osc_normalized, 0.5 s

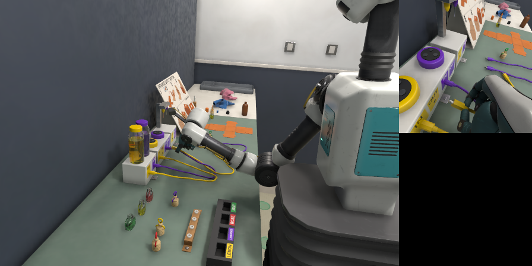R 542 -371 52, 42 9 -90, -3 -99 -11, 0, tips 17 36 106, 19 53 108, 6 45 63, -10 43 56, -22 42 51. Base. Camera 295 685 573, 14 -92 -37, -98 -17 5

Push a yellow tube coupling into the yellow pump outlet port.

[0.050, 0.007, -0.121, 0.046, 0.388, 0.001, 1.00, 0.000, 0.000, 0.000, 0.000, 0.000, 0.000, 0.000, 0.000, 0.000, 0.000, 0.000, 0.000, 0.000, 0.000, 0.000, 0.000, 0.000, 0.000]
